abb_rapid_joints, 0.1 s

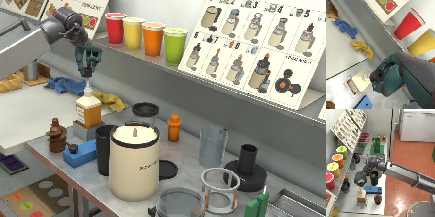R joints 13 114 235 14 -79 -22, 795 -114 273, 0 0 -100, 98 18 0, 32, tips 15 22 121, 24 70 123, 6 68 123, -8 29 64, -17 31 57. Torso joints 457. Base. Camera -112 -1040 711, 77 49 -41, 56 -83 6
MoveAbsJ [13.1,113.6,235.3,13.9,-79.1,-21.7], vmax, fine, tool0;
g_MoveTo 32.3;
Set_thumb [15.3,21.8,121.5];
Set_index [23.9,69.7,123.1];
Set_middle [5.7,68.4,122.7];
Set_ring [-8.2,28.9,64.1];
Set_little [-17.3,30.9,56.6];
Set_torso [457.2];
Set_base [0.0,0.0,0.0];

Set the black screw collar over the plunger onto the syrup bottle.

MoveAbsJ [13.0,113.1,247.6,17.2,-80.0,-27.2], vmax, fine, tool0;
g_MoveTo 17.3;
Set_thumb [16.3,39.2,116.6];
Set_index [22.5,60.3,121.2];
Set_middle [6.3,59.4,119.7];
Set_ring [-8.6,29.3,62.4];
Set_little [-16.1,30.1,57.9];
Set_base [0.0,0.1,0.0];
